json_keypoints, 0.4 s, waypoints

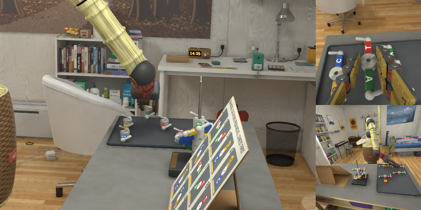R 569 380 76, 2 81 -58, 100 -3 0, 31. Camera 696 -1428 527, -5 97 -24, 100 6 3
{"arm": {"points": [566.5, 282.3, 146.3, 543.5, 380.4, 76.4, 594.0, 379.1, 76.3]}}

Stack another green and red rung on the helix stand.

{"arm": {"points": [579.0, 214.1, 250.4, 611.1, 306.9, 180.7, 629.2, 298.4, 180.6]}}
